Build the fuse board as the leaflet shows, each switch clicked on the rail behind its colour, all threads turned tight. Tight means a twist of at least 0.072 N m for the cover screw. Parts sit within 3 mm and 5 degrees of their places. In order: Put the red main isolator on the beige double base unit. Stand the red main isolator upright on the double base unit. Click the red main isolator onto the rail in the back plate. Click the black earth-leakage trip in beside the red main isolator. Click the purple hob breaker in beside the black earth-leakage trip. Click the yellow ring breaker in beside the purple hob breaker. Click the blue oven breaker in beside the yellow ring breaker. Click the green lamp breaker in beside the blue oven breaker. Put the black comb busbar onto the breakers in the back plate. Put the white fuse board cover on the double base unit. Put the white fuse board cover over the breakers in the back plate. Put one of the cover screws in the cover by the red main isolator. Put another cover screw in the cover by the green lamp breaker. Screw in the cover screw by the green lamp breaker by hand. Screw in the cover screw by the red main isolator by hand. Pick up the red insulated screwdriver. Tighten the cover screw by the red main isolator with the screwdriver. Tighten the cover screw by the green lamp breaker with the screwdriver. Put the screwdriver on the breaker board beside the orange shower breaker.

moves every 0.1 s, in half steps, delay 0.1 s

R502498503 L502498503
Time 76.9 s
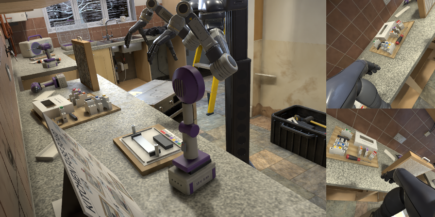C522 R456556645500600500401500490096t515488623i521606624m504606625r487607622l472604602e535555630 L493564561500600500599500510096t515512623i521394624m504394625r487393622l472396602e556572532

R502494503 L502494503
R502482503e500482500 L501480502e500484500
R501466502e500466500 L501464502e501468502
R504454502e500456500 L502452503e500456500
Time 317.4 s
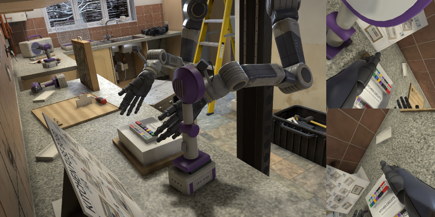C522 R468578486512519403422562502027t555604574i526638603m505654602r483643600l460621588e516586598 L492578451423517562540437566028t555396574i526359600m504347602r482366609l460378586e607575477

R507434493r500501499l500500499 L516436511r500493493
R504464495l500501498 L512462507r500496495
hold
R501498502
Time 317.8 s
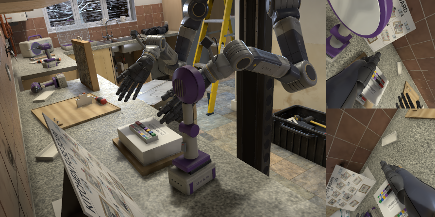C522 R469565484512519403422562502028t555604574i527640601m505653602r482645598l460622586e507583594 L495565453423517562539436566028t555396574i526359600m504347602r482356599l460377585e608573474

Lr500499499
hold
hold
R500500504 L500498504
hold
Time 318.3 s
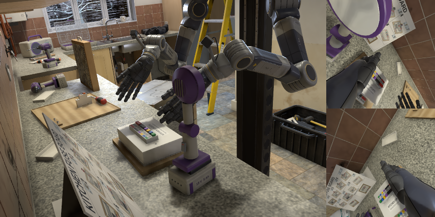C522 R469565484512519403422562502028t555604574i527640601m505653602r482645597l460623585e507583594 L495565453423517562540437566028t555396574i526358600m504347602r482355597l460377585e608573474

hold
L499500503
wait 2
Rt504497502i499501499m500498502
Rt520478513i496492507m499473519r500489510l500498503
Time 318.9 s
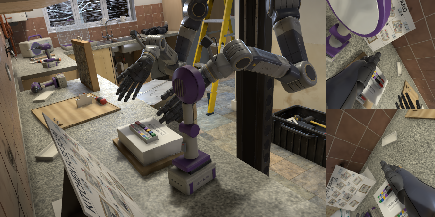C522 R469565485512519403422562502028t555604574i527640601m505653602r482645597l460623585e507583594 L495566453423517562540436566028t555396574i526358600m504347602r482355597l460377585e608573474

Rt521450532i492479517m499426520r502447523l502479515
Rt497423544i491474518m501400485r506407501l511436513
Rt452410537i493475513m502424455r507413460l517422482
Rt442431519m502466457r505452451l513444459
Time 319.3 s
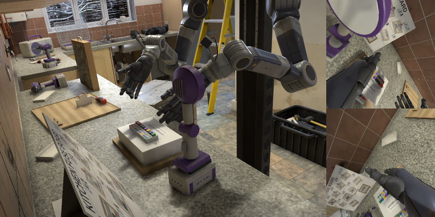C522 R469565485512519403422562502026t576558605i519621617m504577620r485588619l465595602e507583594 L495566453423517562540436566028t555396574i526358600m504347602r482355597l460377585e608573474

Rt458463503l510481466
Rt482484497m501498493r501499492l504498487
Rt493494498m501500496r500500494l502500495
Rl501500496
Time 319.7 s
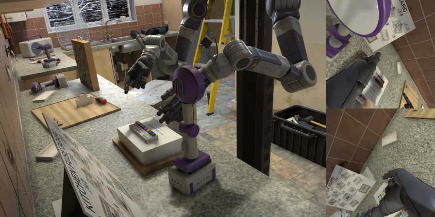C522 R469565485512519403422562502069t518491624i515606623m506543577r490540571l478539563e507583594 L495566453423517562540436566028t555396574i526358600m504347602r482355597l460377585e608573474

R493502512506498501500t498506501i500487502 L507494510
R465508534521496503500t499511501i500481496 L517484534
R439514556534492504500t500512501i500484494e447472513 L530478557
R430516564538490507500t500511498i500486484e438464518 L544474564
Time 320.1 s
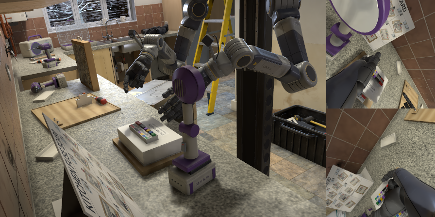C522 R467566486513523404421562504064t515492624i515597625m507543574r490540566l479539560e505582595 L496565454423516562540436566028t555396574i526358600m504347602r482355597l460377585e609574476

R428518565539492508500t500510492i501489487e442464516 L559476562e534524538
R431518563540492507500t500513484i501489491e444462512 L578482554e539528549
R433518562540492507500t501510485i502490498e448460512 L590488544496504498500e537526554
R432518561540492510500t501511490i502488500e453458511 L592496531486508490500
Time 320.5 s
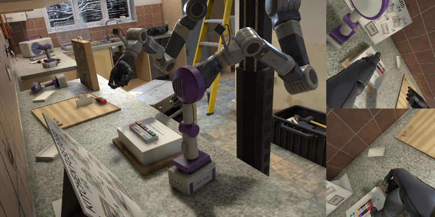C522 R450572502518553417417554517034t516510617i516575608m507543574r490540566l479539560e492574599 L509559469423517561539437567028t555396574i526358600m504347602r482355597l460377585e616580486

R432518561538492511500t501511496i501495500e455460512 L585502517476514482500
R431520559538492511500t501510499i500495500e459460510 L569506503469518477500
R431520559538492511500t501509499e463460509 L558510494463520476500
R433520558538492511500t501507500e468460509 L556512490459520477500
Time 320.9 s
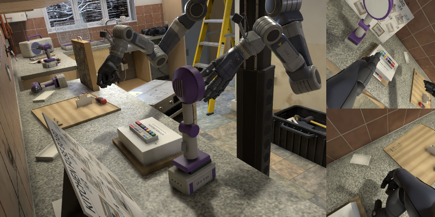C522 R434577517517576438412541526016t517524607i518566608m507543574r490540566l479539560e483565602 L527560473431535563538443573028t555396574i526358600m504347602r482355597l460377585e623581489

R434520559539494513500t500498499i501498499 L556512490458520479500
R435518561538494514500t500498499i501496498m500500498r500500499l500501499 L555510493458520482500
R435520561538492514500t500501500i500499500m499500500r500501500l500501500 L554510496457518485500
R434522559538492514500r500500501e479468504 L554512496456518488500
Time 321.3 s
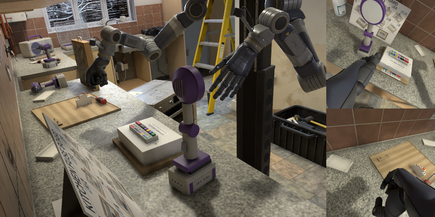C522 R418582531513592464408525530011t517526606i518562607m507543574r490540566l479539559e477558604 L540564470447564556542463583028t555396574i526358600m504347602r482355597l460377585e628578486

R434522559537492517500m500500501r500500501l500500501e481468503 L553514494456518490500
R434522559537492517500t500499500i500501500 L556514495456518490500
R444520550531494515500t500501500 L557514496455516493500e517522575
R471510528518496510500 L553516497458516498500e490534599
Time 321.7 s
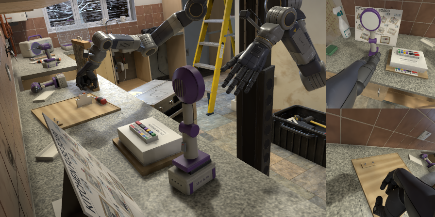C522 R403588545504600492404506528009t517529607i518563608m506543574r490540566l478539560e473551604 L552568468459584536551488585028t555396574i526358600m504347602r482355597l460377585e634581495

L550514496461516499500e437542624
L546512497464514499500e383536628
L538510497468512502500
L535512499471512502500
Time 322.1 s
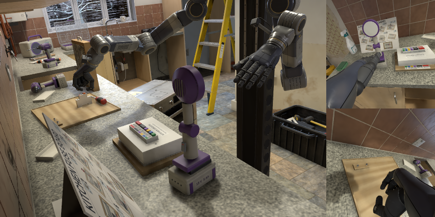C522 R399589549500600501404500527008t517530607i518563608m506543574r490540566l478539560e472550604 L562571466462591516559510580028t555396574i526358600m504347602r482355597l460377585e620589521

L542516499467514504500e379476566
L554520499461518506500e418474550
L562522496458518508500e448478531
L565522494457518511500e476488515
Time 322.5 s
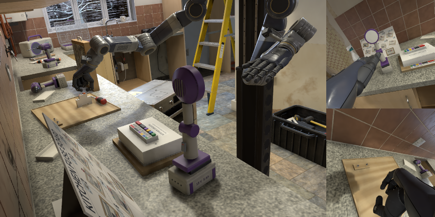C522 R398590549500600501404500527008t517530607i518563608m506543574r490540566l478539560e472550604 L571574465458591493566535566028t555396574i526358600m504347602r482355597l460377585e591585538

L562522493458518515500e501500502
L559522493459516517500e518508491
R502498499 L545514492472512511500e520510490
L521504496489506505500e513504494
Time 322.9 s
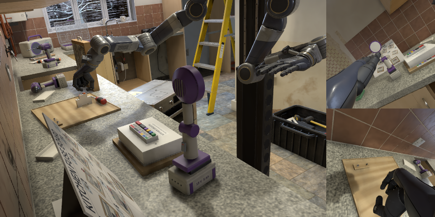C522 R399590549500600500404500527008t517530607i518563608m506543574r490540566l478539560e472550604 L584578463446579471567561542028t555396574i526358600m504347602r482355597l460377585e589584539

Le504502500
hold
L501500502
B500497502
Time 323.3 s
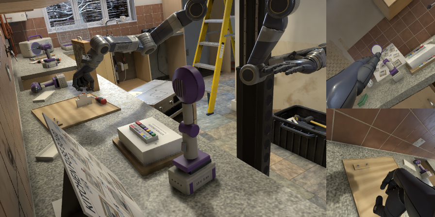C522 R398590549500600500404500527008t517530607i518563608m506543574r490540566l478539560e472550604 L586579462443576469567565537028t555396574i526358600m504347602r482355597l460377585e590584538

B500488506
B501477512
B501467517
B501459521
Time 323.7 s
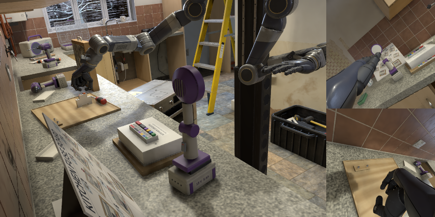C522 R396589548499600501403499525008t517530607i518563608m506543574r490540566l478539560e468550606 L586579464444576468566565538028t555396574i526358600m504347602r482355597l460377585e587584542

B502452525
B503446528
B502443530
B502442531
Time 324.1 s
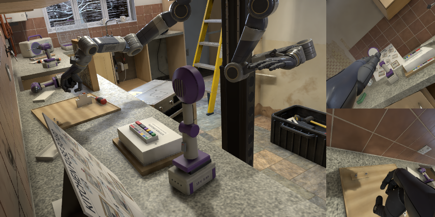C522 R382589549500600500402500518008t517530607i518563608m506543574r490540566l478539560e450550610 L578579480447576464563565543028t555396574i526358600m504347602r482355597l460377585e574584556

B503442531
B503444529
B502449527
B502455524
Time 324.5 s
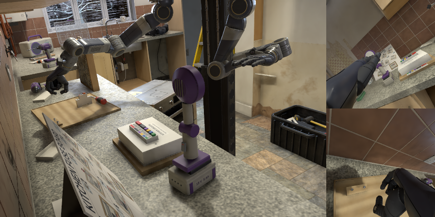C522 R366590547500600500400500508008t517530607i518563608m506543574r490540566l478539560e428550614 L567579497450576459559565549028t555396574i526358600m504347602r482355597l460377585e557584572

B501463519
B501472514
B500482510
B500492505
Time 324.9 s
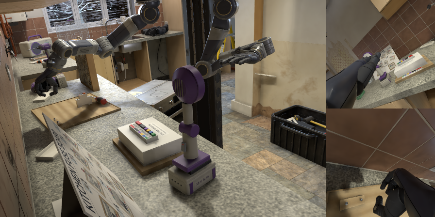C522 R356590545500600500400500502008t517530607i518563608m506543574r490540566l478539560e414550616 L559579507453576456556564552028t555396574i526358600m504347602r482355597l460377585e545585581

hold
hold
hold
hold
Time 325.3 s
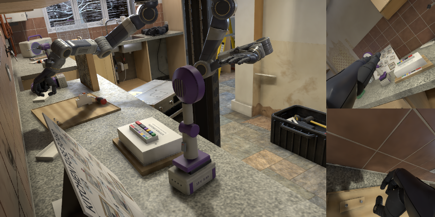C522 R355589544500600500400500501008t517530607i518563608m506543574r490540566l478539560e412550616 L559579508453576455555565553028t555396574i526358600m504347602r482355597l460377585e544585582

hold
hold
hold
hold
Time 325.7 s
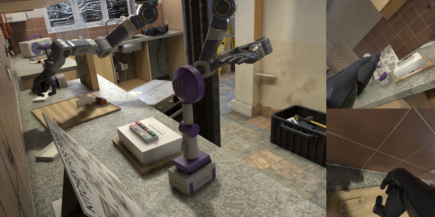C522 R355590544500600500400500501008t517530607i518563608m506543574r490540566l478539560e412550616 L559579508454576455555564553028t555396574i526358600m504347602r482355597l460377585e543584582

R507526500
R512556500
R512566500
R509564499500502500500
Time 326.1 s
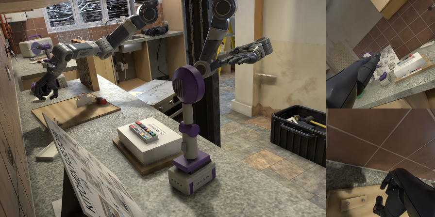C522 R356596544500600500400500501008t517530607i518563608m506543574r490540566l478539560e414553616 L559579508453576455555564553028t555396574i526358600m504347602r482355597l460377585e543584582

R507558500
R507552500e509512499
R506546501
R503538501498500501500
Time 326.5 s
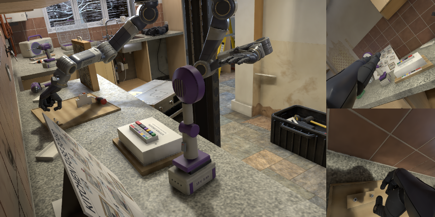C522 R357610543500600501400500502008t517530607i518563608m506543574r490540566l478539560e417557615 L559579508453576455555564553028t555396574i526358600m504347602r482355597l460377585e543585582

R503522501
hold
R501498502
hold
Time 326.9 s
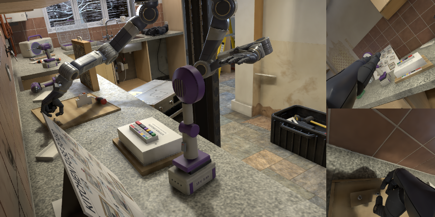C522 R357615543500600500400500502008t517530607i518563608m506543574r490540566l478539560e418559615 L559579508453576455555564553028t555396574i526358600m504347602r482355597l460377585e543585582

R501500502
R501506502
R502512503
R501514502
R501512502
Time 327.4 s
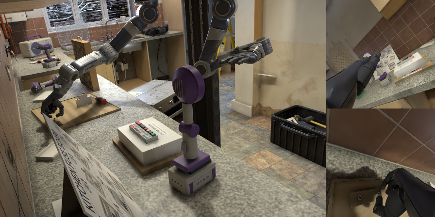C522 R357617544500600500400500502008t517530607i518563608m506543574r490540566l478539560e418559615 L559579508453576455555564553028t555396574i526358600m504347602r482355597l460377585e543585582

R501508502
R503504501
hold
hold
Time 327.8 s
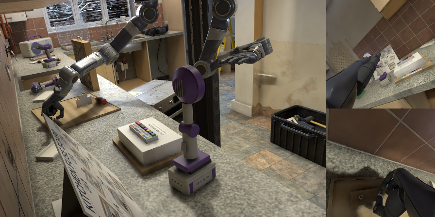C522 R357619544500600500400500502008t517530607i518563608m506543574r490540566l478539560e419560614 L559579508453576455555564553028t555396574i526358600m504347602r482355597l460377585e543585582

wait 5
Rt500505500i500495500
hold
Ri500495500
Rt500502500i501495500
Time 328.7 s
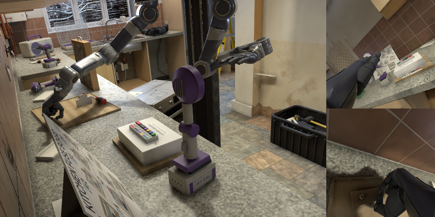C522 R357619544500600500400500502003t517534607i518560608m506543574r490540566l478539560e419560614 L559579508453576455555564553028t555396574i526358600m504347602r482355597l460377585e543585582

Ri501495500
Rt500497499i500499499
R503498501t500500498i500499498m500500499r500500498l501500499
Rt501502498i500499498m500500497r500500497l501500497
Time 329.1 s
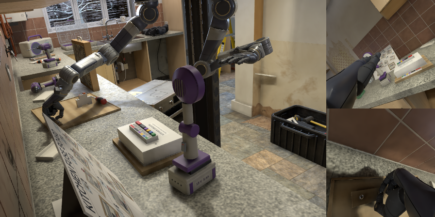C522 R357619544500600500400500502000t517534607i519556608m506543574r490540566l478539560e419560614 L559579508453576455555564553028t555396574i526358600m504347602r482355597l460377585e543585582

Ri501497499r500500497
Rm500500497r500500497l500500497
Rt500502499m500500497r500500497
Rt500503499i500497499m500500497r500500497l500500498
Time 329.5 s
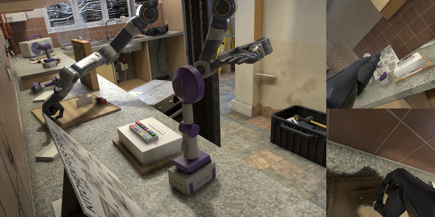C522 R357619543500600500400500502000t518535605i519555607m506543571r490540563l479540557e419560614 L559579508453576455555564553028t555396574i526358600m504347602r482355597l460377585e543585582

Rm500500497r500500497l500501498
Rm500500497r500501498l500501498
Rl500501498
R501496502m500501498r500501499
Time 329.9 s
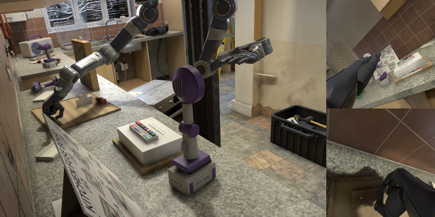C522 R357619543500600500400500502000t518535605i519554607m507544567r490540559l478540554e419560614 L559579508453576455555564553028t555396574i526358600m504347602r482355597l460377585e543585582

R501492502r499501499
R501486502
R503482501
R504478502
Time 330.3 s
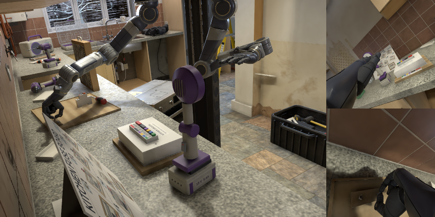C522 R357617543500600500400500502000t518536605i519554607m507545565r490541558l478541553e419560615 L559579508453576455555564553028t555396574i526358600m504347602r482355597l460377585e543585582

R502474503
R501460502
R503440501e485478503
R503424501e481472503
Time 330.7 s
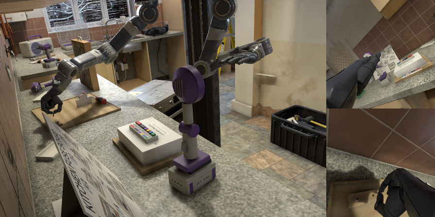C522 R357610544500600500400500502000t518536605i519554607m507545565r490541558l478541553e418559616 L559579508453576455555564553028t555396574i526358600m504347602r482355597l460377585e543585582

R503416501e479470501
R503408501
R504400500
R525412487502498499500
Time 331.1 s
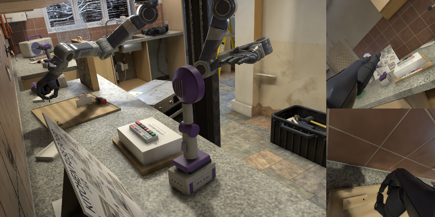C522 R357591543500600500400500502000t518536605i519554607m507545565r490541558l478541553e413552617 L559579508453576455555564553028t555396574i526358600m504347602r482355597l460377585e543584582

R555438467502492499500
R579466453500488500500e501492476
R590486447500486500500e506500472
R591498446500486500500t500502500i501497498e511504465
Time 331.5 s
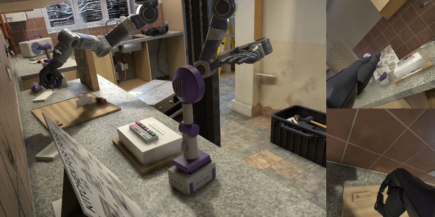C522 R370579536500600500400500496000t518536605i519554607m507545565r490541558l478541553e412548613 L559579508454576455555564553028t555396574i526358600m504347602r482355597l460377585e543584582

R593500445500486500500e513506461
R592498448500486500500e515504457
R592498448500486500500i500497499e517502453
R591500446500486500500m500500501e518498450
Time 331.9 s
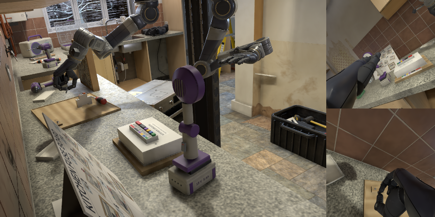C522 R390579523499600500401499485000t518535606i520553607m507545565r490541558l478541553e414549605 L559579508454576455555564553028t555396574i526358600m504347602r482355597l460377585e543584582

R591500446501486497500e521496448
R591498446499486498500i500498499l501500501e525496446
R591498446500488500500i500499500r500500501e528494444
R592498448500488500500m500499501e530492443
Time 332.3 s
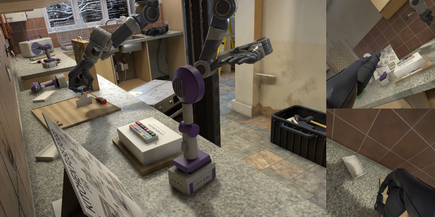C522 R410580511500600500403500474000t518535607i519553607m507544566r490541559l478541553e419549594 L559579508453576455555564553028t555396574i526358600m504347602r482355597l460377585e543584582

R591498446499486498500i500499499m500499502r500500501e532488443
R591500446499486498500l500499501
R592498448500486500500
R591498449500486500500
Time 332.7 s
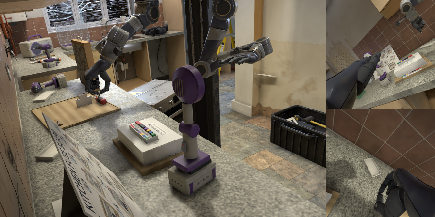C522 R428580500500600500406500466000t518536606i519553607m507543568r490541560l479541554e427547581 L559579508453576455555564553028t555396574i526358600m504347602r482355597l460377585e543585582

R590498447498486501500e549482447
R591498446498486501500e552476448
R592498448499486498500
R570498462499488498500
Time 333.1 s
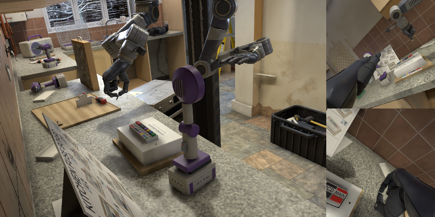C522 R448579487500600500410500456000t518536606i519553607m507543568r490541560l478540555e438543569 L559579508453576455555564553028t555396574i526358600m504347602r482355597l460377585e543584582

R531498485
R504498500
hold
hold
